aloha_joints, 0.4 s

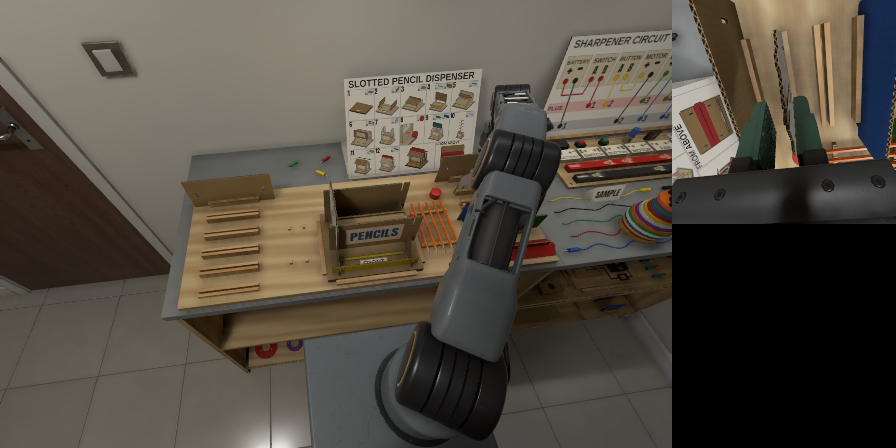R joints 32 61 50 -15 62 64, 585 -376 156, 0 -26 -97, -100 0 0, 20. Torso joints 586. Base. Head -8 55. Camera 11 156 753, 57 -8 -82, -14 -99 0
[0.556, 1.059, 0.871, -0.254, 1.082, 1.125, 0.21, 0.586, 0.000, 0.000, 0.000, -0.141, 0.959]

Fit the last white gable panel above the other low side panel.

[0.555, 1.102, 0.881, -0.262, 1.031, 1.141, 0.00, 0.586, 0.000, 0.000, 0.000, -0.142, 0.959]
